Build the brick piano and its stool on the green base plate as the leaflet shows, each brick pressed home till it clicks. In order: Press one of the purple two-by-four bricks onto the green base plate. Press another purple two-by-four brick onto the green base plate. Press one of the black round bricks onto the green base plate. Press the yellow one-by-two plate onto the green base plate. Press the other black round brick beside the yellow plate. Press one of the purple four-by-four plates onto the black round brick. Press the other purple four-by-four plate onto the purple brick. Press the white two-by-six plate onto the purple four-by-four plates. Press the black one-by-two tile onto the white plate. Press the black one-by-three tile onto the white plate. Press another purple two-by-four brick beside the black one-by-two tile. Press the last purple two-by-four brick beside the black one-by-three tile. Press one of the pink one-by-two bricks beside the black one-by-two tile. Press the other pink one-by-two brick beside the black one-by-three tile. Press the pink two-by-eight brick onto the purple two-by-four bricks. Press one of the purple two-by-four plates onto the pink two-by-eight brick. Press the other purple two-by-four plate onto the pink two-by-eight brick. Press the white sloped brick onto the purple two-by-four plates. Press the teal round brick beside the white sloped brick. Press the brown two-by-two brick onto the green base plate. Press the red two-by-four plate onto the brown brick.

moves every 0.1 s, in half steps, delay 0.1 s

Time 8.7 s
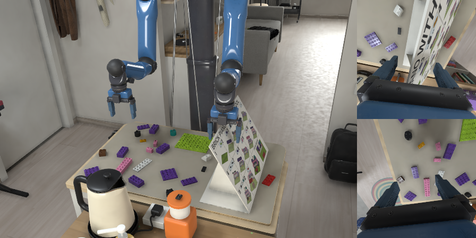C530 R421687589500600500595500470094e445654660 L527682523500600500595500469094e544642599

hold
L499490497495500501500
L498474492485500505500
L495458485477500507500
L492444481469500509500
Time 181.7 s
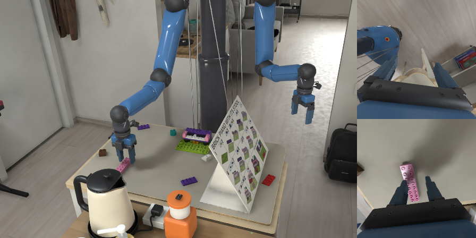C530 R423724552501600500593499464046e464657622 L626707599500600499534499406094e596669671

R478504489
hold
hold
R500500500
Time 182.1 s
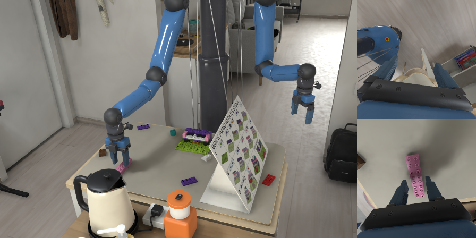C530 R419725550500600500593500464046e460653618 L626707599500600499534499406094e596669671

hold
hold
hold
R502510501
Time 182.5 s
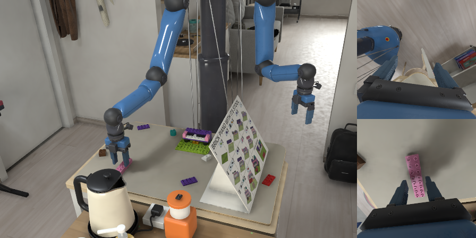C530 R419725550500600500593500464046e460653618 L626707599500600499534499406094e596669671

R502520504
R501526503
R500526500
R500520500
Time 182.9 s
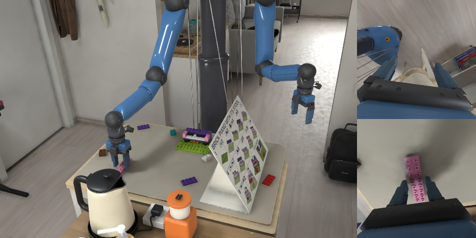C530 R419729551500600500593500464046e459652617 L626707600500600499534499406094e596669671

R500512500
hold
hold
R502500501500500500460
R502500501500500500460
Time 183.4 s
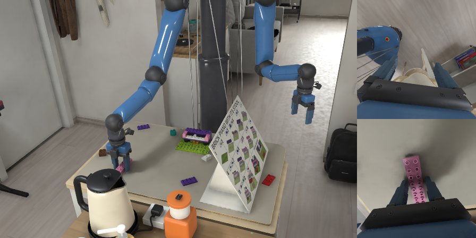C530 R419732550500600500593500464046e459652616 L626707599500600499534499406094e596669671

R500500500500500500460
hold
R500498500500500500468
hold
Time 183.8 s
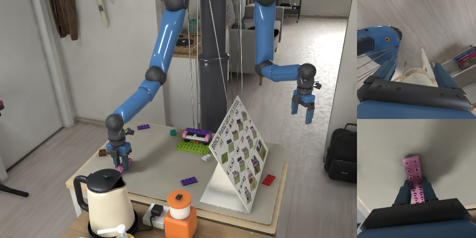C530 R419732551500600500593500464031e459652616 L626707599500600499534499406094e596669671

hold
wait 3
R503478502500498500500
R510458506500494500500
R526460518500486500500
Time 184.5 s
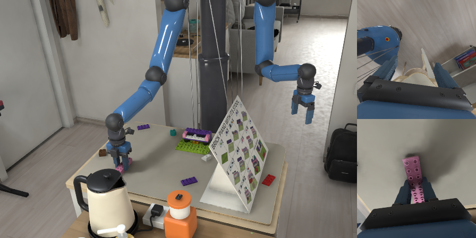C530 R419730551500600500594500465031e460652617 L626707599500600499534499406094e596669671

R544470529500478500500
R567478543500466500500
R586484554500456500500
R598486562500448500500
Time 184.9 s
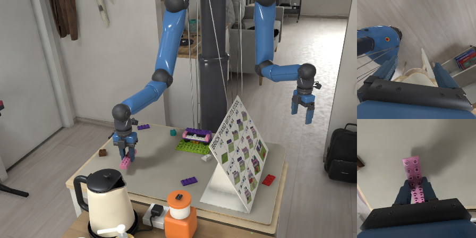C530 R429723556500600499598500481031e467660627 L626707599500600499534499406094e596669671

R604486563501446498500
R603486565503446499500
R603486565503446499500
R603486565501446498500
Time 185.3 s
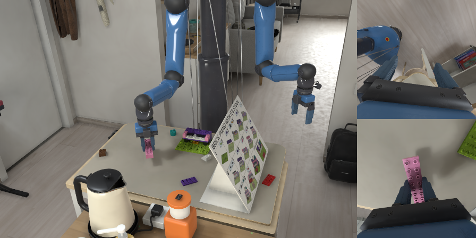C530 R451719570499600500598501521031e480667644 L626707600500600499534499406094e596669671

R603486565501446498500
R605486566501444498500
R603488565501444498500
R603490565501446498500
